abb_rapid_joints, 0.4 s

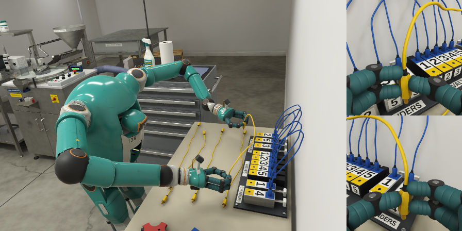R joints 83 73 -96 112 147 35 29, 612 -179 127, 88 43 -21, 46 -88 13, 5, tips 0 -11 129, 12 11 131, -12 12 130. L joints 71 80 -84 111 136 28 35, 604 233 127, 88 -43 -18, -46 -88 -12, 5, tips 0 12 129, 12 -9 131, -12 -10 131. Torso joints 468. Base. Camera 763 -923 737, -38 82 -43, 92 37 -10
T_ROB_R: MoveAbsJ [82.9,72.9,-95.9,111.7,146.7,35.4,28.8], vmax, fine, tool0;
T_ROB_R: g_MoveTo 5.4;
T_ROB_R: Set_thumb [0.0,-11.3,129.1];
T_ROB_R: Set_index [11.5,10.8,131.2];
T_ROB_R: Set_middle [-11.5,11.6,130.4];
T_ROB_L: MoveAbsJ [70.6,79.6,-84.0,111.0,136.3,28.5,34.7], vmax, fine, tool0;
T_ROB_L: g_MoveTo 5.0;
T_ROB_L: Set_thumb [0.0,12.5,129.4];
T_ROB_L: Set_index [11.5,-9.3,131.4];
T_ROB_L: Set_middle [-11.5,-9.9,131.0];
Set_torso [468.0];
Set_base [0.0,0.0,0.0];

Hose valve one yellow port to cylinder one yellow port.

T_ROB_R: MoveAbsJ [82.9,57.2,-95.9,102.6,149.2,46.4,26.2], vmax, fine, tool0;
T_ROB_R: g_MoveTo 0.0;
T_ROB_R: Set_thumb [0.0,4.8,118.1];
T_ROB_R: Set_index [11.5,-3.2,122.1];
T_ROB_R: Set_middle [-11.5,-3.3,122.4];
T_ROB_L: MoveAbsJ [73.6,63.0,-86.4,104.8,144.5,42.1,25.2], vmax, fine, tool0;
T_ROB_L: g_MoveTo 0.0;
T_ROB_L: Set_thumb [0.0,-8.6,113.1];
T_ROB_L: Set_index [11.5,9.3,118.9];
T_ROB_L: Set_middle [-11.5,9.9,118.6];
Set_base [0.0,-0.2,0.0];
